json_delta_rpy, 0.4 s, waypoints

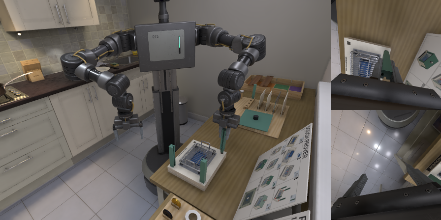R 490 -257 885, 0 0 -100, 0 100 0, 110. L 572 201 885, 0 0 -100, 70 71 -1, 20. Base. Camera 1228 -142 1413, -88 9 -47, 13 99 -6

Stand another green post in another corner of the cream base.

{"right": {"position": {"x": 0.0, "y": 0.1, "z": 0.1}}, "left": {"position": {"x": 0.1, "y": 0.1, "z": -12.0}, "rotation": {"roll": 0.0, "pitch": -0.1, "yaw": 0.0}, "grip": 0.08}}
